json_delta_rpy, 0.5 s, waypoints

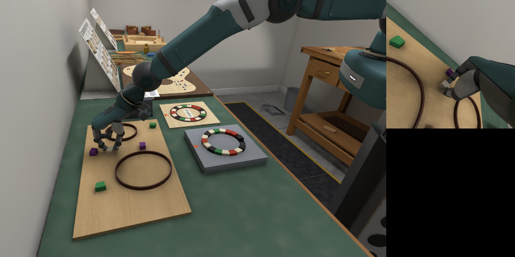R 749 312 29, 2 -5 -100, 89 46 0, 5, tips 15 33 124, 16 62 125, 7 43 71. Base. Camera 376 767 429, 23 -83 -51, -95 -31 6

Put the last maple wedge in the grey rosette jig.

{"arm": {"position": {"x": -12.2, "y": -5.6, "z": 28.8}, "rotation": {"roll": -0.2, "pitch": -0.4, "yaw": 0.5}, "grip": 0.00, "thumb": {"thumb_x": 0.8, "thumb_y": 7.4, "thumb_z": -1.6}, "index": {"index_x": 0.8, "index_y": -6.4, "index_z": -1.6}, "middle": {"middle_x": 0.1, "middle_y": 0.1, "middle_z": -5.6}}, "base": {"forward": 0.1, "left": 0.0, "turn_left": 0.0}}
